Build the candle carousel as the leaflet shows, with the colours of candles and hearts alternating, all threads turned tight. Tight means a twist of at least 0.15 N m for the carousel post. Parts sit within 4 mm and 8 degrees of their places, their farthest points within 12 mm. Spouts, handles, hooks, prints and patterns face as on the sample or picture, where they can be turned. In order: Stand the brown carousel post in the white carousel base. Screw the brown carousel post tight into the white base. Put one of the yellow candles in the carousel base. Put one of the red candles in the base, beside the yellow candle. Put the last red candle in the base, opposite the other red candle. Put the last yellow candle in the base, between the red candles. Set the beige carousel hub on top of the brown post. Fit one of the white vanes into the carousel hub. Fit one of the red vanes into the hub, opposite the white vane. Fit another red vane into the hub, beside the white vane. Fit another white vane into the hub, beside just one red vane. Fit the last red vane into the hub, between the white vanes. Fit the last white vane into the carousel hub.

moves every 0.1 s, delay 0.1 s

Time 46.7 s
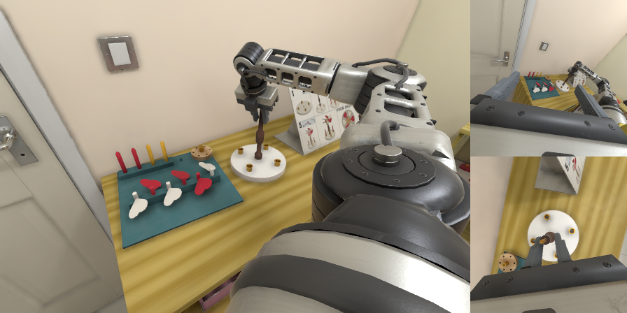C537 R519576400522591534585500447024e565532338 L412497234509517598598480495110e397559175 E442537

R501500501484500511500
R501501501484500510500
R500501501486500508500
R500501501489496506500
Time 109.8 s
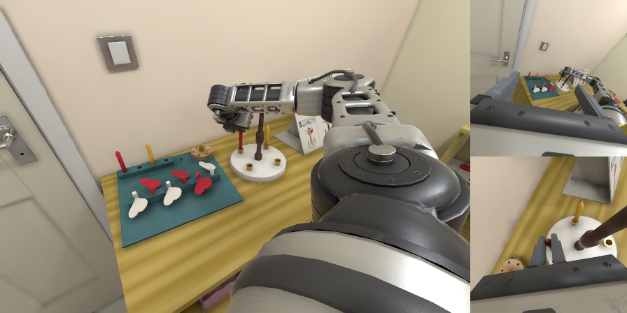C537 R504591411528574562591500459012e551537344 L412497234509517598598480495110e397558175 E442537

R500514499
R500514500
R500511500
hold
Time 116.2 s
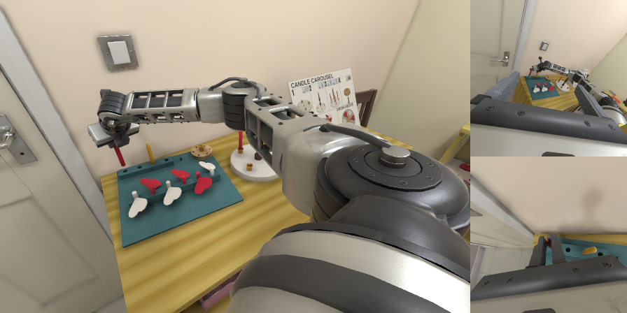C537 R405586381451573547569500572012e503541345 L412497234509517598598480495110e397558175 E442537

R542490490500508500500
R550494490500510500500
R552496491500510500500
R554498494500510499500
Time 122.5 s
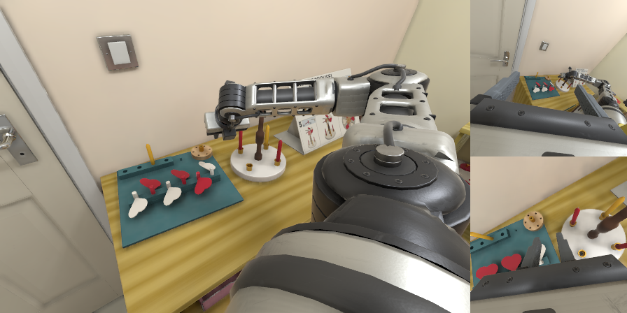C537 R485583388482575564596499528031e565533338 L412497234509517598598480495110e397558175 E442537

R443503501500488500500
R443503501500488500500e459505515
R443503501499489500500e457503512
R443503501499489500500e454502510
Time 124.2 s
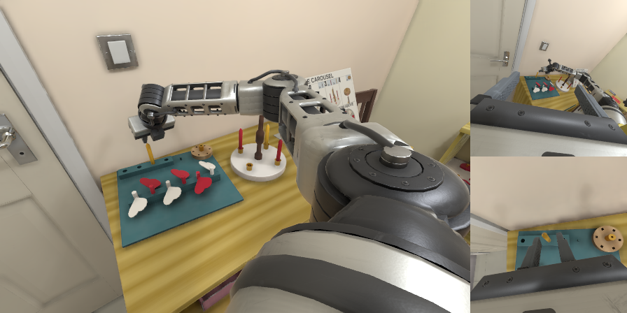C537 R430587390461577551579500561031e522538349 L412496234509517598598480495110e397558175 E442537

R488516505
R492517505
R495517505
R496515504
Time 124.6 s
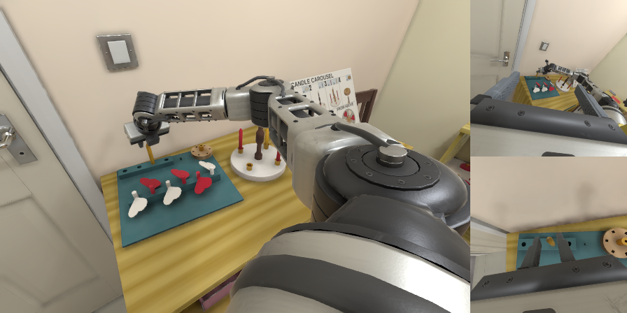C537 R425593391461577551579500561031e516541348 L412496234509517598598480495110e397558175 E442537

R498512504
R499506502
hold
hold
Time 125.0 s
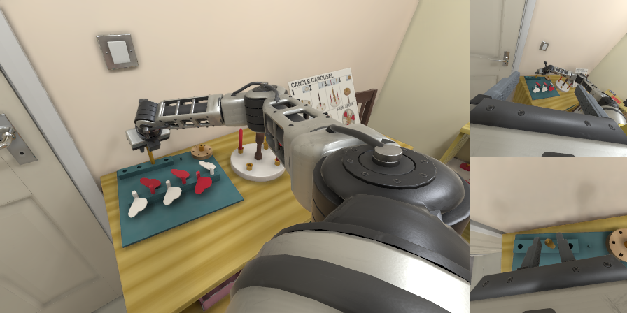C537 R424598393461577551579500561031e514543347 L412496234509517598598480495110e397558175 E442537

R500500500500500500478
hold
hold
hold
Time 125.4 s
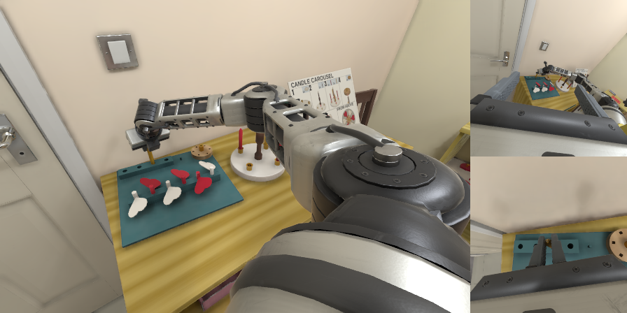C537 R424598393461577551579500561012e514543347 L412496234509517598598480495110e397558175 E442537

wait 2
R500493500
R500484500
R500476500
R501474500
R506476500500501500500
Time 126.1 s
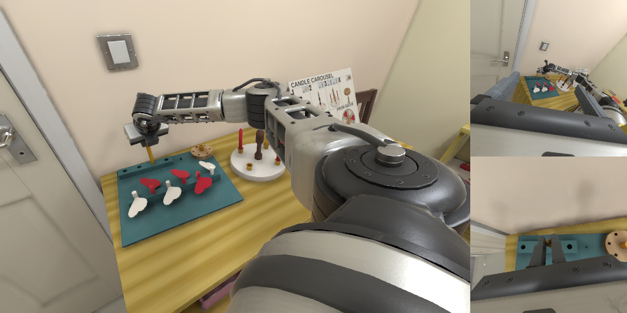C537 R424593393461577551579500561012e515541348 L412496234509517598598480495110e397558175 E442537

R515480499500503500500
R529485498500505500500e525490503
R542490497500506500500
R550495496500506500500
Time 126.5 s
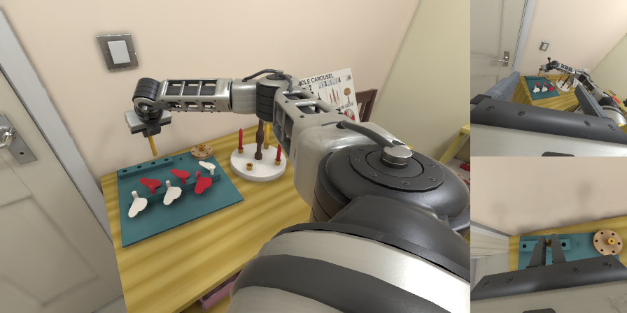C537 R430584392463577552582500558012e521538349 L412497234509517598598480495110e397558175 E442537

R553499496500506500500
R554500496500507500500
R554499495500507500500
R554499495499507499500
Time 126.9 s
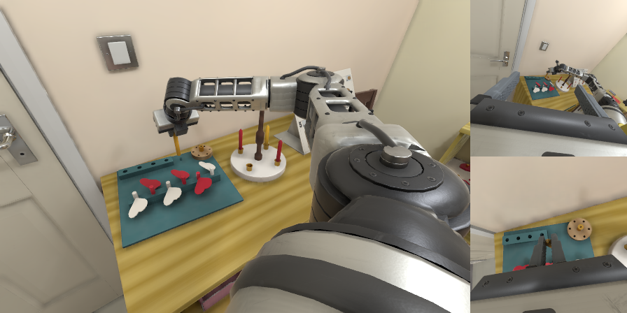C537 R452583391468576556587500550012e541536347 L412497234509517598598480495110e397559175 E442537

R554500496499506499500
R554500496500506500500
R555500495500507500500
R555499495500507500500
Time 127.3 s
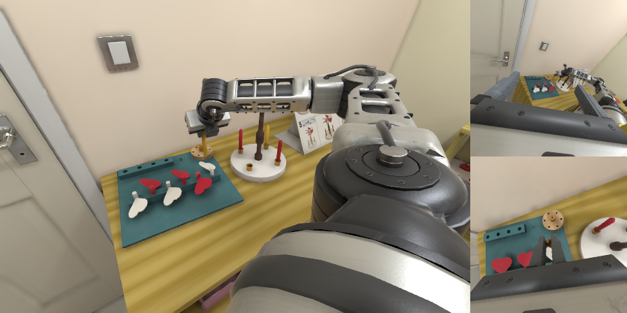C537 R475582389473576559591500542012e560534341 L412497234509517598598480495110e397559175 E442537

R553500496499507500500e539495473
R551502496499507500500e535497471
R546504496500506500500e530498472
R535506497500504499500e521495478
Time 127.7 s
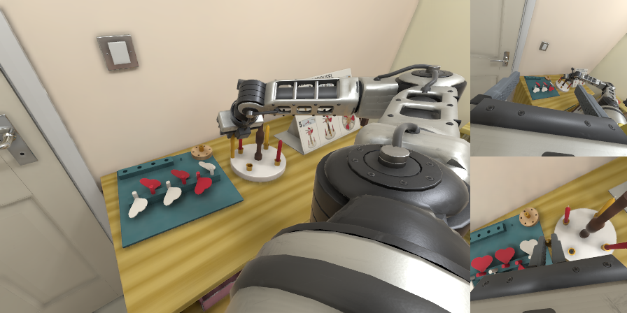C537 R498582387479577561595501532012e577532329 L412497234509517598598480495110e397558175 E442537

R522508498500503499500e512497487
R510506499
R503502500
hold
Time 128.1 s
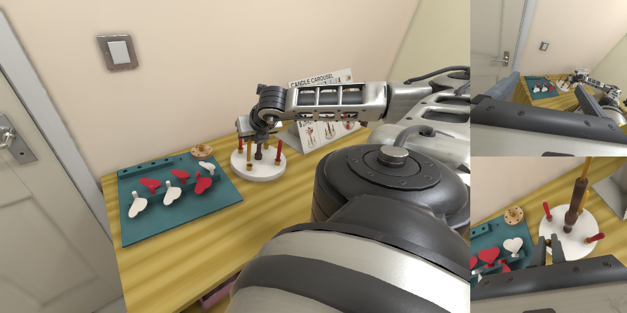C537 R509585386483577562596500527012e583530322 L412497234509517598598480495110e397558175 E442537

hold
R501505500
R502510500
R502512500
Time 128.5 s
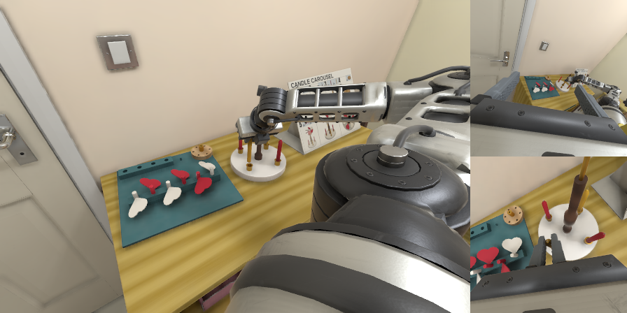C537 R509586386483577562596500527012e583530322 L412497234509517598598480495110e397558175 E442537

R500510500
R500510500
R500510500
R500510500
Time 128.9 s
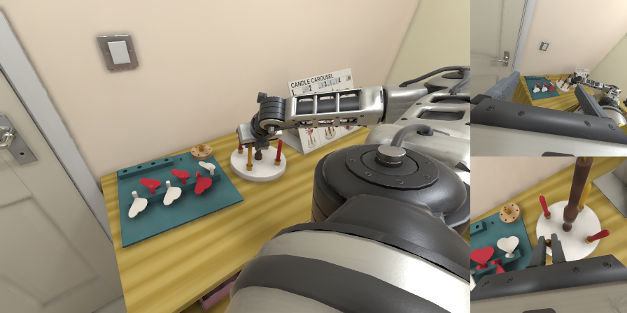C537 R509591386483577562596499527012e582530323 L412497234509517598598480495110e397558175 E442537

R500512499
R500514500
R500514500
R500511500
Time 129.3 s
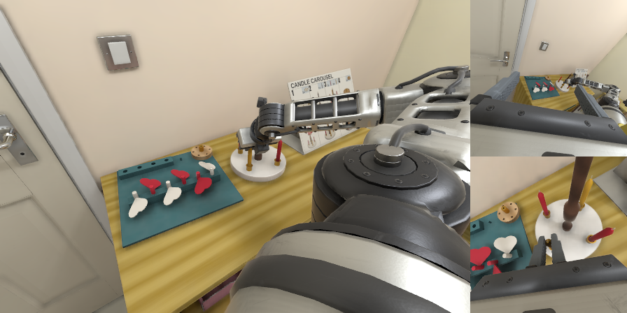C537 R509594386483576563596499527012e582530324 L412497234509517598598480495110e397558175 E442537

hold
hold
R499504500
R499502500499500501519
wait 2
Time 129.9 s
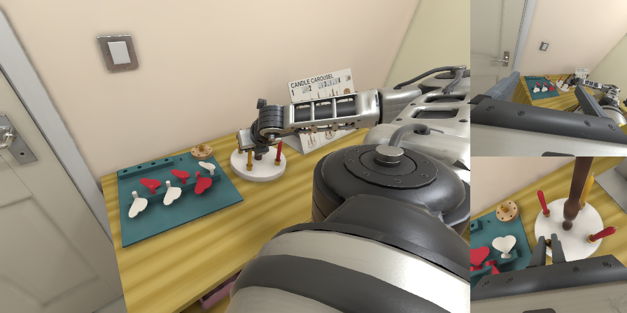C537 R509594386483576562596499527014e582530324 L412497234509517598598480495110e397558175 E442537

R500499500499500500500
R501498500
R501493498
R502486495
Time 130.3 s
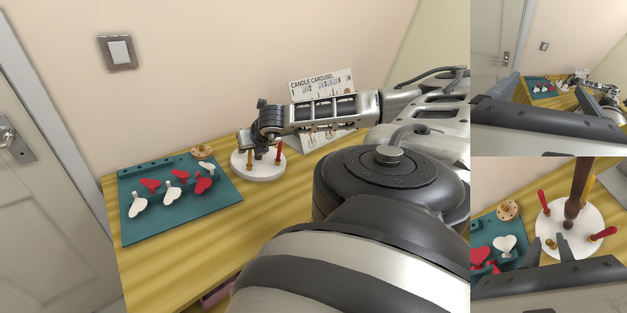C537 R509594386482577561596500527031e582530324 L412496234509517598598480495110e397558175 E442537

R502478492
R502474491500499500511
R498475493500497500500
R493478497500495500500
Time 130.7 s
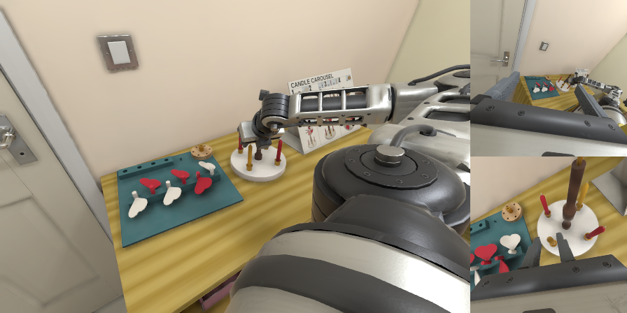C537 R510586383482577561596500528033e584529320 L412496234509517598598480495110e397558175 E442537

R485486505500493500500
R478494512500492500500
R470504519500490500500
R464511524500488500500
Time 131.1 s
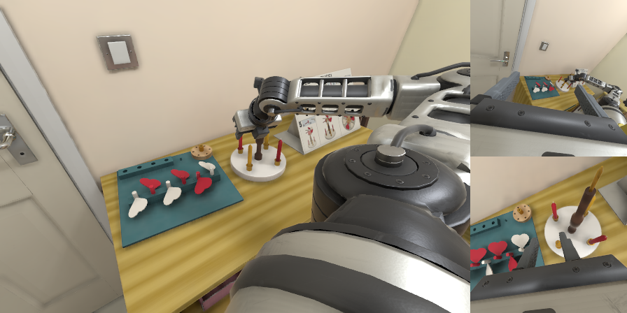C537 R504580384476577559593500537042e583529323 L412497234509517598598480495110e397558175 E442537

R461517527501487500500
R460520528501486500500
R460522529500485500500
R461524528500486500500
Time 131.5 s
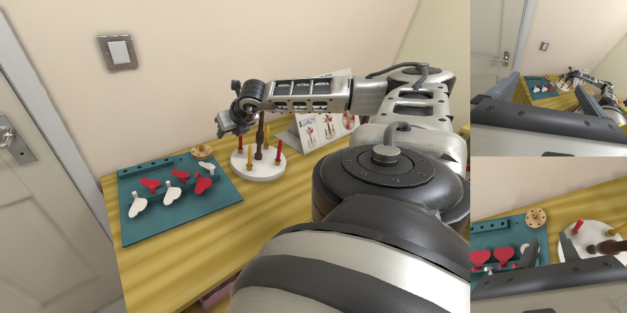C537 R488586395466577554585500553042e571532334 L412497234509517598598480495110e397558175 E442537

R464525527501487501500
R468524524501488501500
R477519518500490500500
R485514511500493500500e481503508
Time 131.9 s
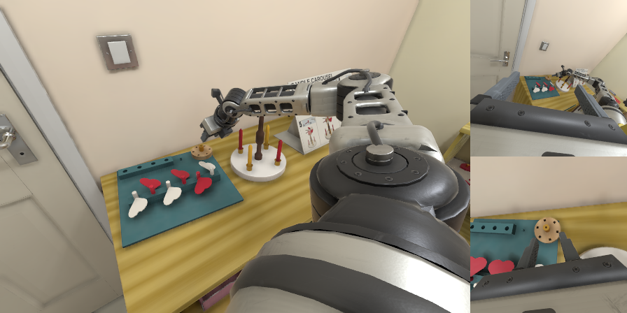C537 R473596406456577547572500569042e556536343 L412497234509517598598480495110e397558175 E442537

R493507505
R498502502
hold
hold
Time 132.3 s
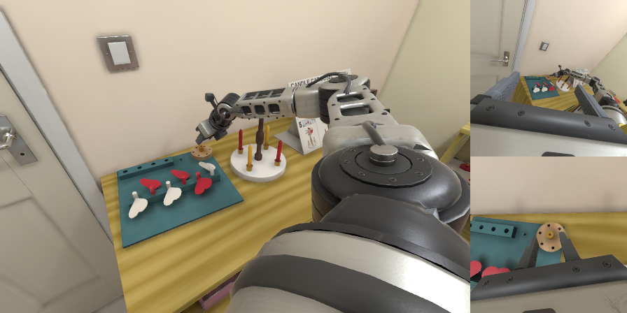C537 R469600409453577544568500573042e550538345 L412497234509517598598480495110e397559175 E442537

R498504503
R494509505
R491515507
R491518508
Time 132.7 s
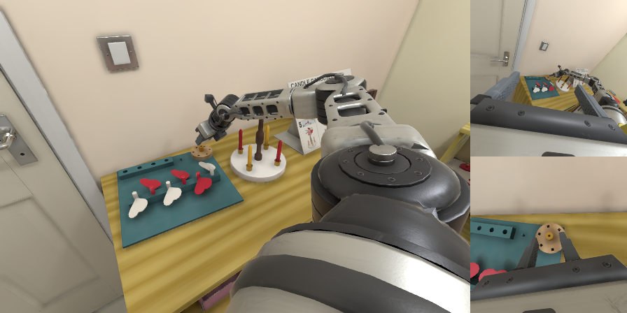C537 R468602411453577544568500573042e549538345 L412497234509517598598480495110e397559175 E442537

R493517507
R495515505
R497512503
R498511502
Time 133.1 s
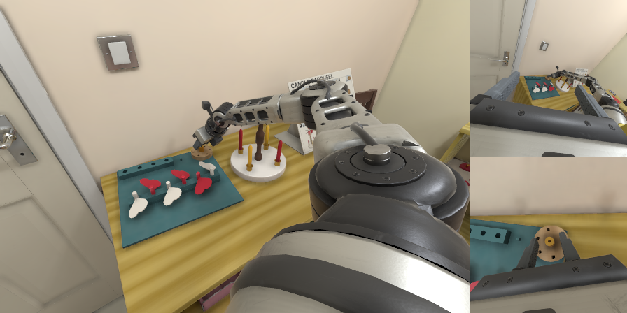C537 R464609413453577544568500573042e543541347 L412497234509517598598480495110e397559175 E442537

R498507501
R499502501
hold
R500499500500500500473
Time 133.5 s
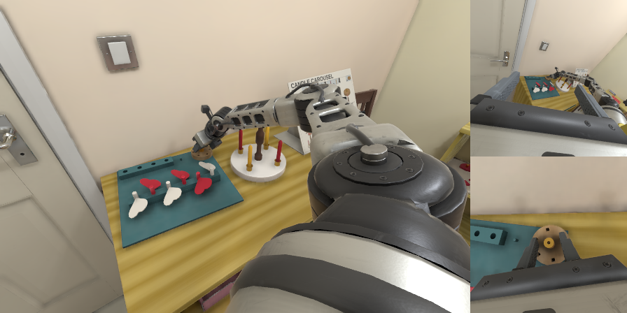C537 R464612414453577544568500573042e541543347 L412497234509517598598480495110e397559175 E442537

hold
R500500500
hold
hold
R500500500500500500496
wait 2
R500492500
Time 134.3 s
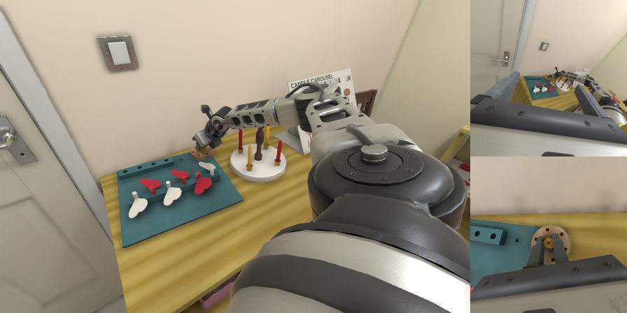C537 R464612414453577544568500573018e541543347 L412497234509517598598480495110e397559175 E442537

R501483500500501500500
R503470500500504500500
R506461500500506500500
R511456498500507500500
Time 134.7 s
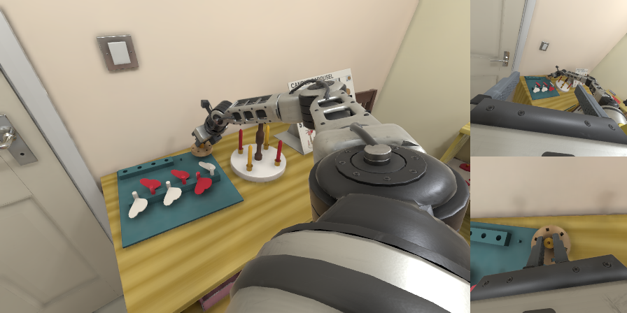C537 R464606414454577545570500572018e543541346 L412497234509517598598480495110e397559175 E442537

R516456497500508500500
R520456496500509500500
R523456495500508500500
R527457494500508500500
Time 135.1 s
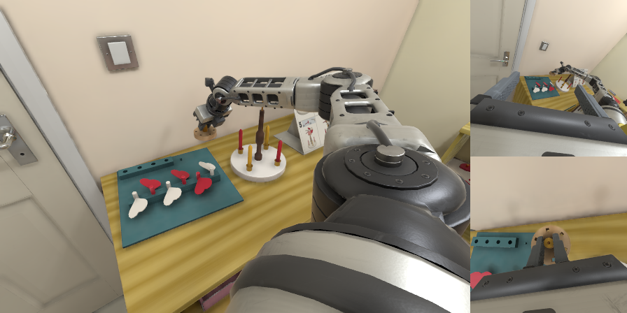C537 R470587413460577550578500563018e551536344 L412497234509517598598480495110e397559175 E442537

R530458494500509500500
R533460493500509500500
R535461492500509500500
R536462492500509500500
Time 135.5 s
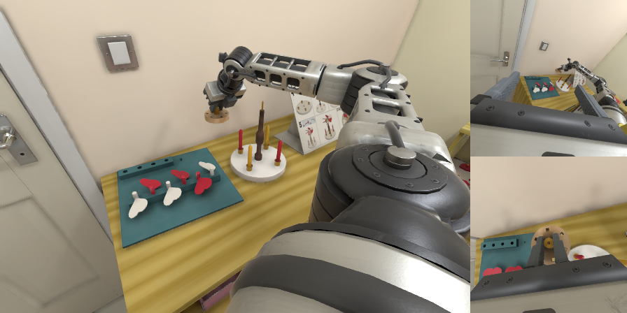C537 R483569410466577555585500552018e561533340 L412497234509517598598480495110e397559175 E442537

R537463492500509500500
R538465491500509500500e518503488
R539468491500509500500e516505489
R537473492500508500500e514504490
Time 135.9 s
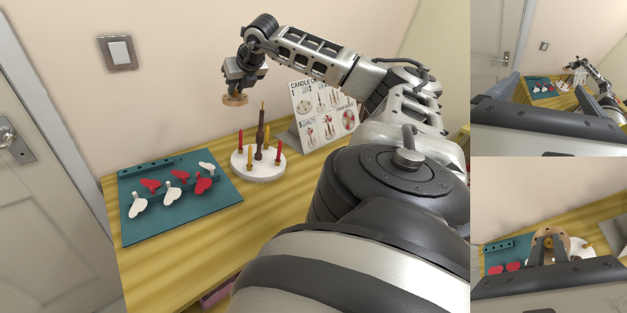C537 R499553406474576559591500541018e570532334 L412497234509517598598480495110e397558175 E442537

R533479492500507500500e513502490
R528489493500506500500e511502489
R523498495500504500500e510504489
R516507497500503500500
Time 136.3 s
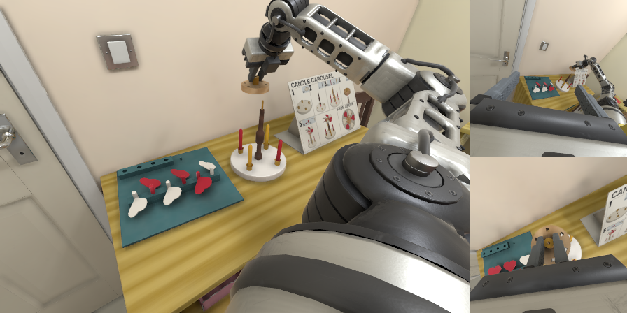C537 R513544403480576561595500531018e576534330 L412496234509517598598480495110e397558175 E442537

R509511498500503500500
R504508499
hold
hold
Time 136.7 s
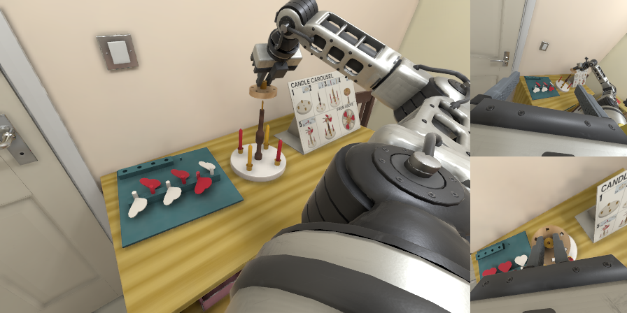C537 R518547402483576562596500527018e579535327 L412496234509517598598480495110e397558175 E442537

hold
R500505500
R501510500
R501511500
R500510501
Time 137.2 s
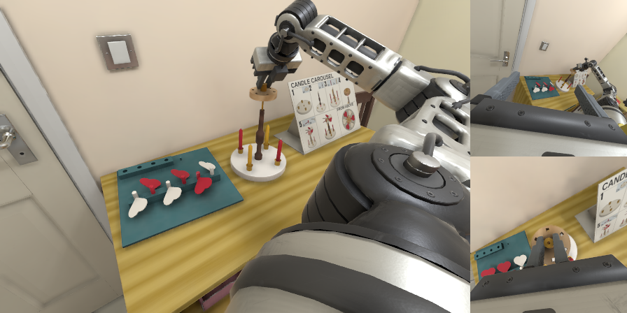C537 R518550402483576562596500527018e580535326 L412496234509517598598480495110e397558175 E442537

R500510501
R500510500
R501510499
R500510500
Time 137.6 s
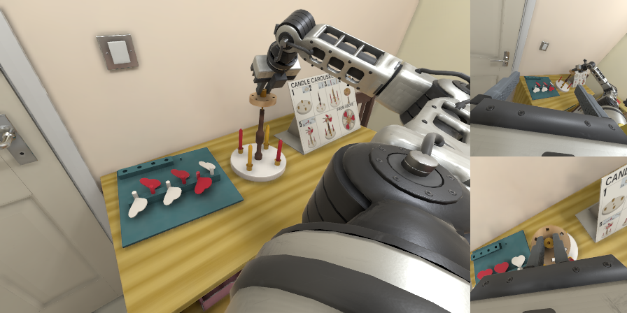C537 R518554402483576562596500527018e581535325 L412496234509517598598480495110e397558175 E442537

R500509500
R500509500
R500509500
R500508500
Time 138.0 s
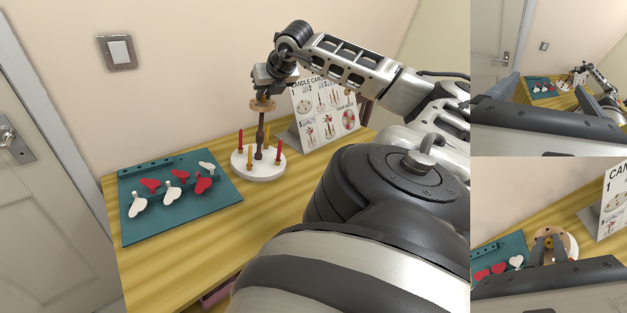C537 R519558402483576562596500527018e582535324 L412496234509517598598480495110e397558175 E442537

R500505500
hold
hold
R500502500499500499510
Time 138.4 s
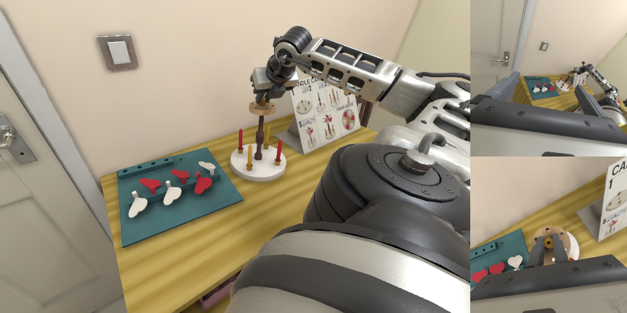C537 R519560402483576562596500527018e582535323 L412496234509517598598480495110e397558175 E442537

R500502500499500499509
R500502500500500500500
hold
R500498499
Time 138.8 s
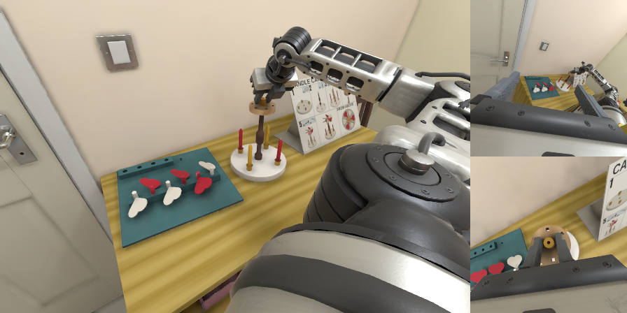C537 R518561402483576562596500527027e582535323 L412497234509517598598480495110e397558175 E442537

R501492498
R502484495
R501476491500499500500e500503500
R500472487500498500500e499504501
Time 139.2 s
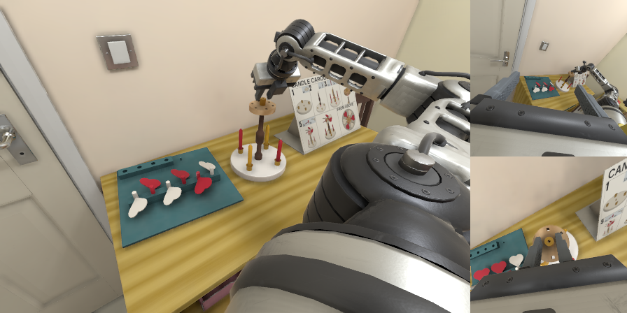C537 R519556401483576562596500527027e582535323 L412496234509517598598480495110e397558175 E442537

R497476486
R493484485500498500500
R488495484
R483505482499498500500
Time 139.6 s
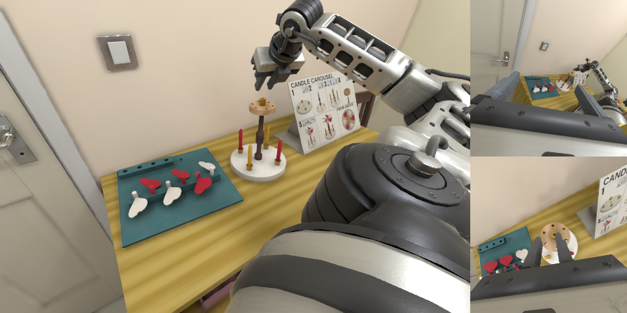C537 R517547395481576562596500530027e582535324 L412497234509517598598480495110e397558175 E442537

R478517482499497500500
R475526482500497500500
R472535483500497500500
R470540484500496500500
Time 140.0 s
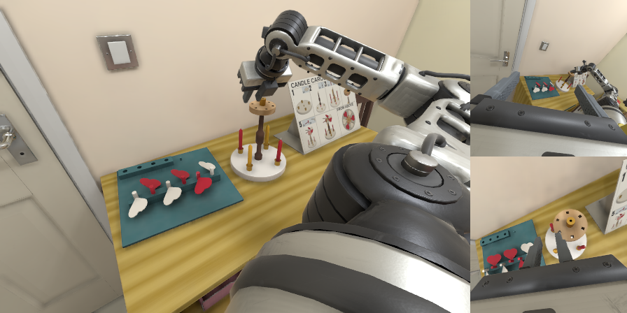C537 R508555387479576561594500533027e582535324 L412497234509517598598480495110e397558175 E442537

R470544484500496500500e492500508 Le500500501
R471545485500496500500
R470544485500496500500
R471545485500496500500
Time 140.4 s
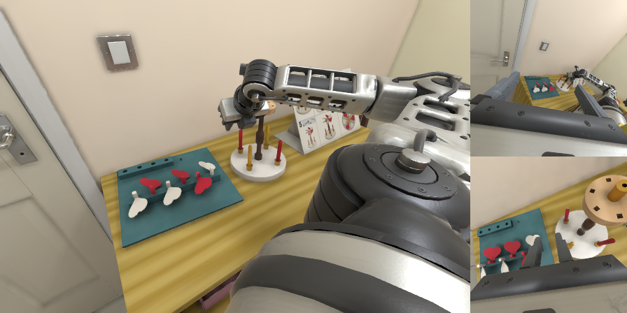C537 R495574380476576560592499538027e579534327 L412497234509517598598480495110e397558175 E442537

R472544486500496500500
R475540488499496500500
R481531492499497500500
R487521495500498500500
